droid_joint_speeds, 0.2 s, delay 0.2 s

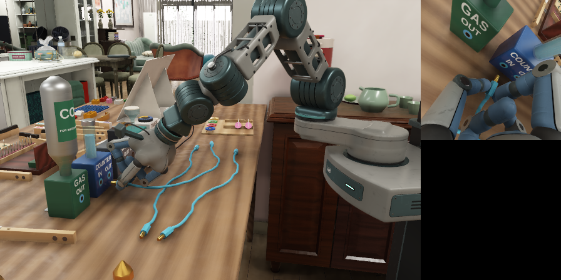R joints 43 -78 40 97 36 17 130, 695 17 39, 59 -28 -76, -41 -91 1, 9, tips 0 -14 157, 21 0 125, 0 15 160, 23 0 99. Torso joints 519. Base. Camera 616 820 380, -14 -95 -29, -99 15 0

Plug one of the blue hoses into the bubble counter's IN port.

[-0.02, 0.10, 0.05, -0.09, -0.02, 0.01, -0.06, 1.00, 0.000, 0.000, 0.000, 0.000, 0.000, 0.000, 0.000, 0.000, 0.000, 0.000, 0.000, 0.000, 0.000, 0.000, 0.000, 0.00]
